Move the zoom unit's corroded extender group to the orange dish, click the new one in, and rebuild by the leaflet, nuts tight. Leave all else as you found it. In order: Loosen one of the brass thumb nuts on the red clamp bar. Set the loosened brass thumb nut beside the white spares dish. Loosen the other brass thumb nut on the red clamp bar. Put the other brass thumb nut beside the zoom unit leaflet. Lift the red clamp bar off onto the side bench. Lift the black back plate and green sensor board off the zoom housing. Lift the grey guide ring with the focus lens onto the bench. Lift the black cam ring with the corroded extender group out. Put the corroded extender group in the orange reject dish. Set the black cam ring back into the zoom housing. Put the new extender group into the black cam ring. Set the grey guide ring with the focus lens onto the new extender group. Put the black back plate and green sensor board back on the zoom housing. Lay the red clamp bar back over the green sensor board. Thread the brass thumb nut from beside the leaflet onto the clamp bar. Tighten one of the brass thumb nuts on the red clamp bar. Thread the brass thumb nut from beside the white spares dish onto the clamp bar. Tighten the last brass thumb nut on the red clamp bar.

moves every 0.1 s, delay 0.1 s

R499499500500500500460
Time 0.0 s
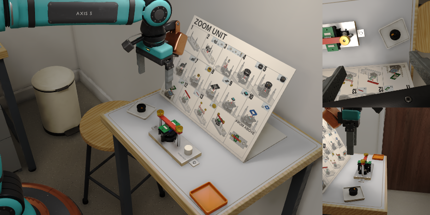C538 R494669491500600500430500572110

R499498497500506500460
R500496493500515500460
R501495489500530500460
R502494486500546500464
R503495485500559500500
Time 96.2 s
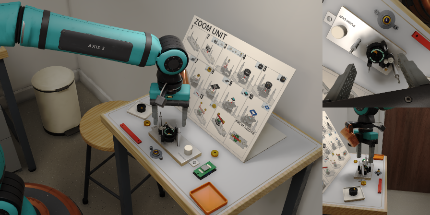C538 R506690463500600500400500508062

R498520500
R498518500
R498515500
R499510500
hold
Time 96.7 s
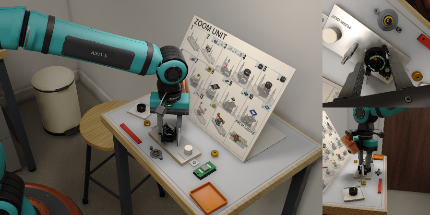C538 R506697463500600500400500508043

hold
hold
hold
R499499500500499500460
R499499500500499500460
R499498500500500500464
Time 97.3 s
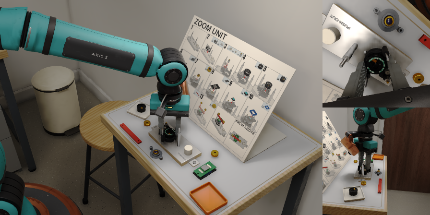C538 R506699463500600500400500508036

hold
R499495500
R499488500
R499476500
R499461499
R503450494
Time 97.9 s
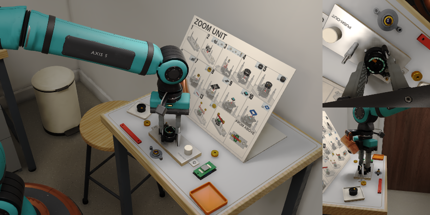C538 R506696463500600500400500508035

R510444485
R520450474
R529462462500500500500
R532481459
R528502464
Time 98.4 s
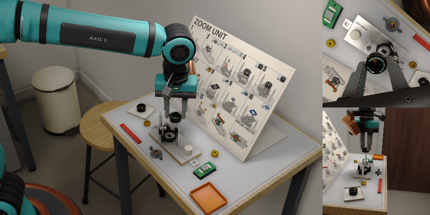C538 R511677456500600500400500508035

R519522474
R510541485
R503548493
R500546498
R499538500
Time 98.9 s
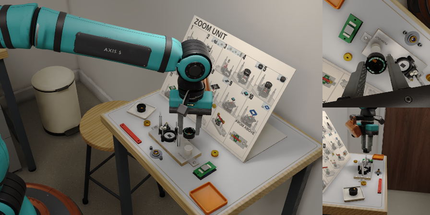C538 R519686446500600500400500508035

R499528500
R499521500
R499517500
R499514500
hold
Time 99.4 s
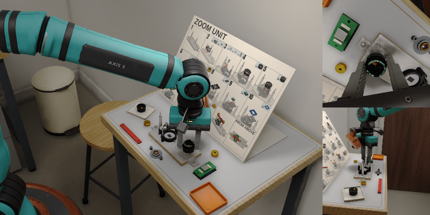C538 R519698446500600500400500508035

R498503500
hold
hold
hold
R499499500500500500510
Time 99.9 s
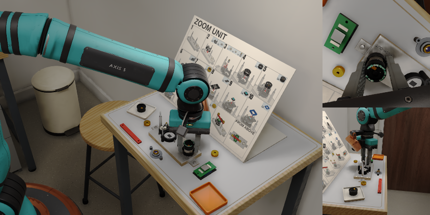C538 R519700446500600500400500508035

R499499500500500500508
hold
hold
R499497500
R499492500
R500486500
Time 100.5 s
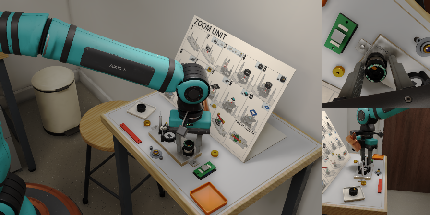C538 R519700446500600500400500508043

R500482500
R499483500
R499487500
hold
hold
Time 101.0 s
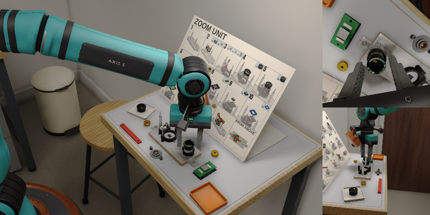C538 R520695446500600500400500508043

hold
hold
R499498500500500499460
R499499500500500499460
R499499500500500500461
hold
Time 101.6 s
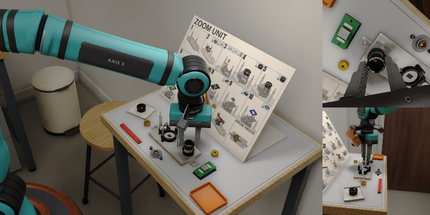C538 R520695446500600500400500508031

R500496496
R501491491
R504488478
R508490463
R513494447
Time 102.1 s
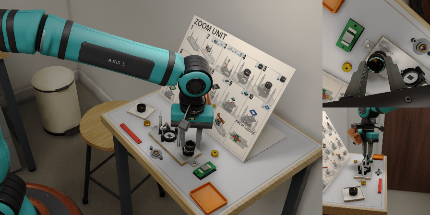C538 R521693443500600500400500508031

R516500437
R517505432
R517508431
R514510438
R511512450
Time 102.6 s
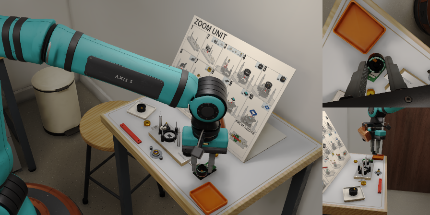C538 R528694418500600501400500508031

R508510465
R504507480
hold
hold
hold
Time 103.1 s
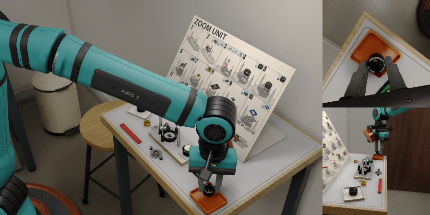C538 R531697407500600500400500508031

hold
R499505500
R500510499
R500514499
R500513499
R499509500
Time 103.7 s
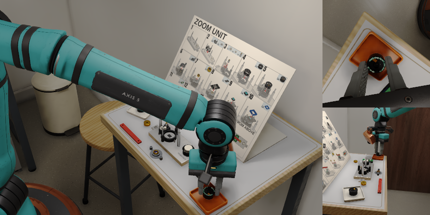C538 R531699407500600500400500508031

hold
hold
hold
hold
R499499500500500499516
hold
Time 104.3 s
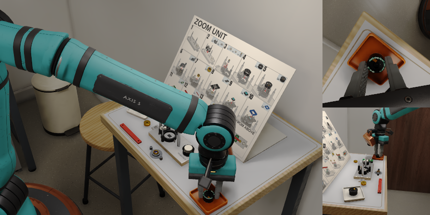C538 R531703407500600500400500508031

hold
R499498500500500500500
R499497501
R497491506
R495483514
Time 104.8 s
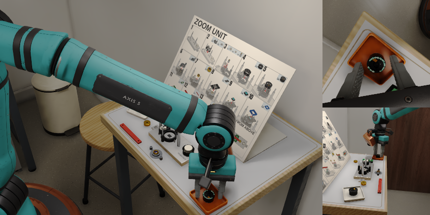C538 R531702407500600500400500508047

R491477529
R487474543
R483475556
R481479563
R480486567
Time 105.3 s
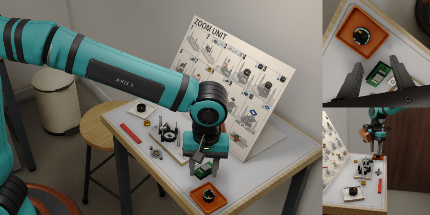C538 R527694421500600500400500508047

R480495566
R483506557
R486515546
R491521530
R494521517
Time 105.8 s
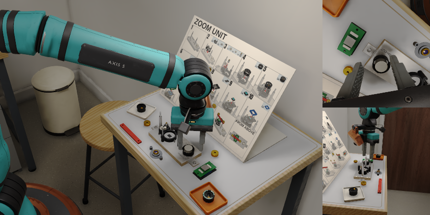C538 R520695443500600499400500508047

R497515507
R498508503
hold
hold
hold
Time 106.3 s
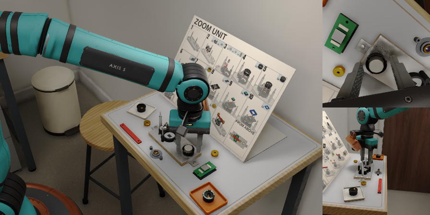C538 R519700446500600500400500508047

hold
R499499500500500500460
R499499500500500500460
R499498500500500500464
hold
R499494500
R499487500
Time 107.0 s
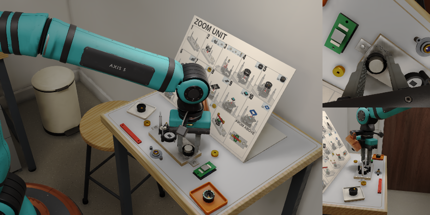C538 R520700446500600500400500508035

R498475500
R498460500
R496448503
R492442507
R486447515
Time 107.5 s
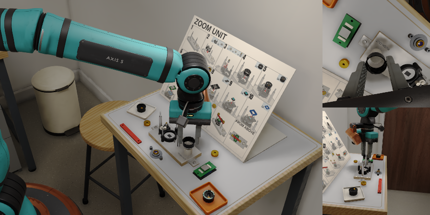C538 R519690446500600500400500508035

R479458524
R474477531
R471498535
R473520532
R478536526
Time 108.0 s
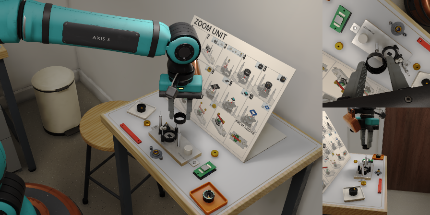C538 R513676454500600500400500508035

R485543518
R491540510
R494529505
R497516502
hold
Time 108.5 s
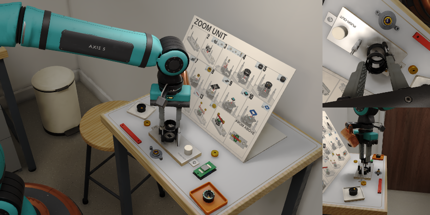C538 R506691463500600500400500508035

hold
hold
hold
R499500500500500502500
R498502501501500505500
R498504501501500508500
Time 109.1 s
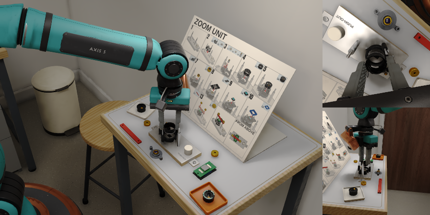C538 R506693463499600500400499508035

R499506501501500511500
R499506500501500513500
R499506500501500512500
R499505500501500510500
R499504500501500507500
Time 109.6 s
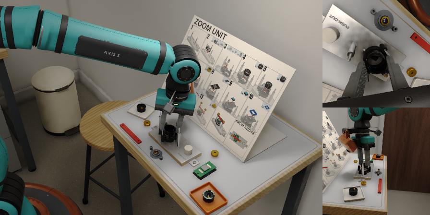C538 R506695463484599501402484508035

hold
R500501499
R501500499
R501500500500500499500
R501500500499500496500
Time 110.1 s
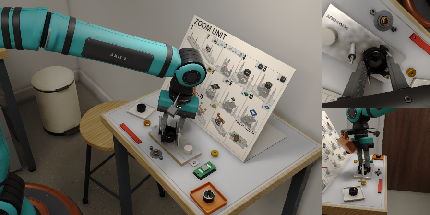C538 R506697463480598502402480507035

R499500500499500494500
R499500500499500492500
R499500500499500491500
R498500500499500490500
R498500500499500489500
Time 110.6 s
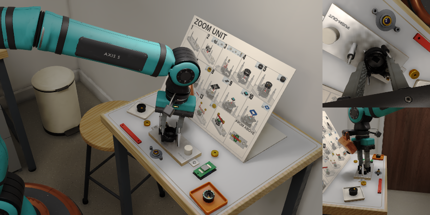C538 R506697463488599501401488508035

R498500500499500489500
R498500500500500491500
R498501500
R498501500
R498502500
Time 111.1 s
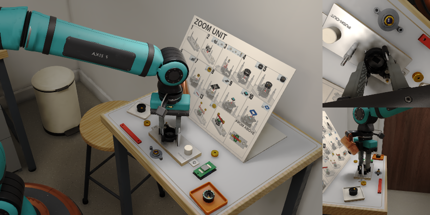C538 R506698463500600500400500508035

hold
hold
hold
hold
R499499500500500500510
R499499500500500500508
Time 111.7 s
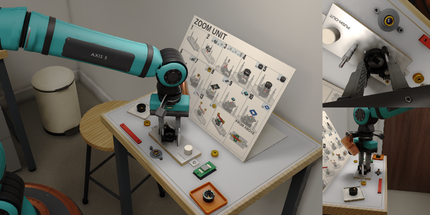C538 R506699463500600500400500508035

hold
R499492500
R499481500
R498469500
R498461501
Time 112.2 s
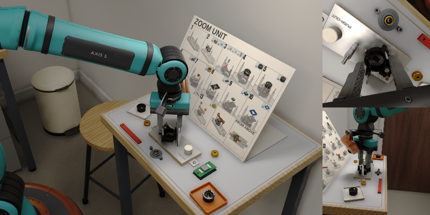C538 R506696463500600500400500508043

R495462507500498500500
R490468515500495500500
R481480529500490500500
R472490542500484500500
R465501553500479500500
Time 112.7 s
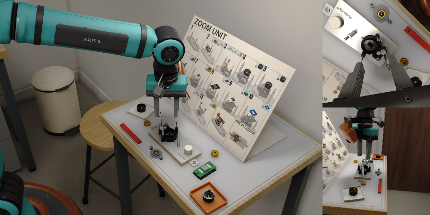C538 R504684467500600500400500503043

R462510559500477500500
R461516561500476500500
R462522560500476500500
R467525552501479500500
R473526541501484500500
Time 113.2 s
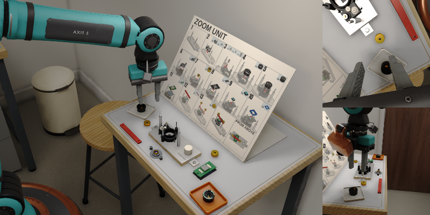C538 R490688489500600499404500474043

R481521527501490500500
R489513515
hold
hold
hold
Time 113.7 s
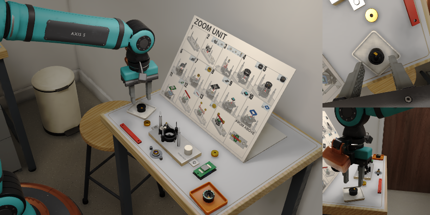C538 R482695500501600500409501460043

hold
R500507500500503500500
R500515500500506500500
R500519499500506500500
R499518499
R499512499
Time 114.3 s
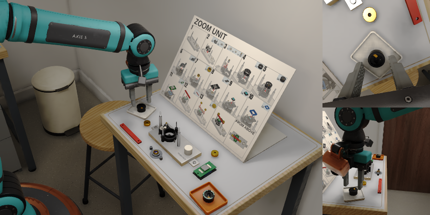C538 R482698500500600500407500463043

hold
hold
hold
hold
R499499500500500500460
R499499500500500500460
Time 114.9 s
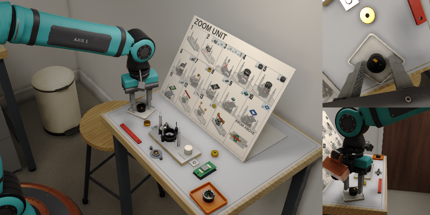C538 R482703500500600500406500465043

R499499500500500500460
R500499500500500500490
R501492497500501500490
R504482493500502500490
R509469483500506500500
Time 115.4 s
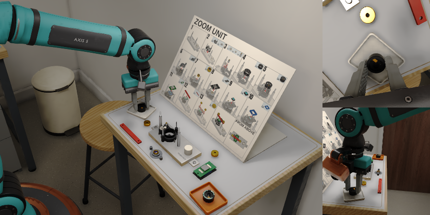C538 R483702500500600500406500465031

R516458471500511500500
R524452459500516500500
R530452450500519500500
R534456444500520500500
R536462440499520500500
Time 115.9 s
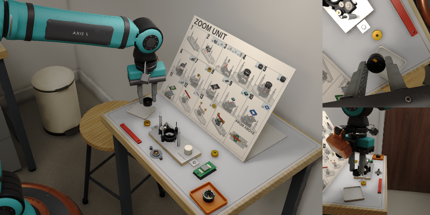C538 R490687489500600501402500480031

R535473441499518500500
R531487446499516500500
R525505457499513500500
R517522470499510499500
R510533482
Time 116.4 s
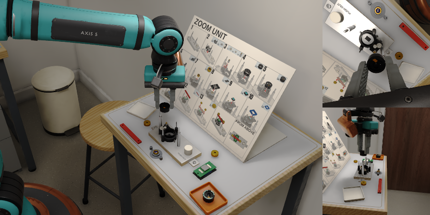C538 R502678469500600501400500502031

R504535491
R501528496
R499517499500501500500
hold
hold
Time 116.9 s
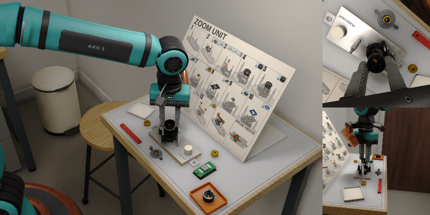C538 R506690463500600500400500509031

hold
hold
R499499500
R499501500500500504500
R499503500501500509500
R499505500501500513500
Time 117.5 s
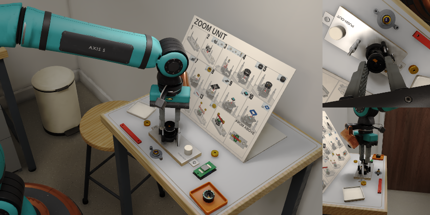C538 R506691463499600500400499509031

R499505500501500514500
R499505499501500512500
R499505500501500510500
R500504500501500507500
hold
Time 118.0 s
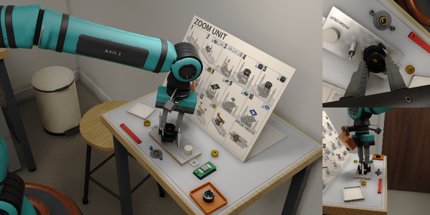C538 R506694463483599502402483509031

R501501499
R501500499
R501500499500500499500
R500500500500500496500
R499500500499500494500
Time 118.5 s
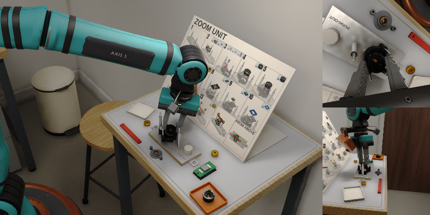C538 R507695463480598502403479509031

R498499500499500492500
R498499500499500491500
R498499500499500490500
R498500500499500489500
R497500501499500489500
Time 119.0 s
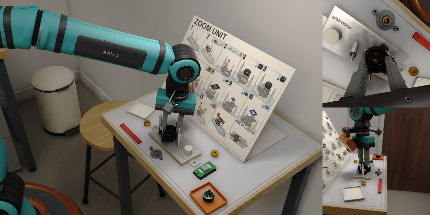C538 R507695463489599501401489509031

R497500501499500491500
R498501500
R498502500
R498504500
R498504500500500499500
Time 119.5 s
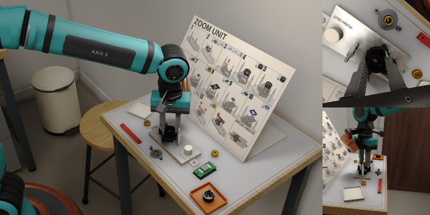C538 R506696463499600500400499509031

hold
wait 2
R499499500
hold
hold
R499499500500500500510
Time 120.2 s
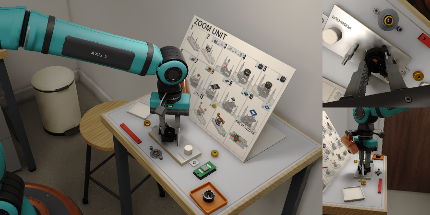C538 R506697463500600500400500509031

R499499500500500500506
hold
hold
R499497500
R499494500
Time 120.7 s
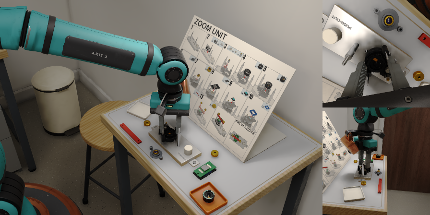C538 R506697463500600500400500509037

R499492500
hold
hold
hold
hold
R498498500500500500481
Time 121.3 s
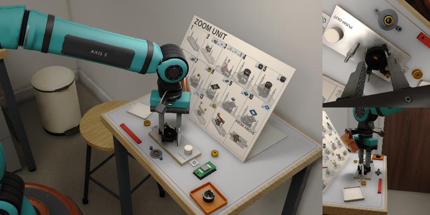C538 R506695463500600500400500509037

hold
hold
R499499500
R499500501
R499502501
R499504500
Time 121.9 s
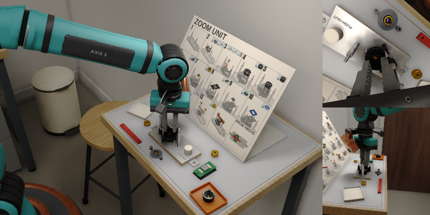C538 R506696463500600500400500509018

R499505500
R499505500
hold
R499500500
R499496500
R499494500
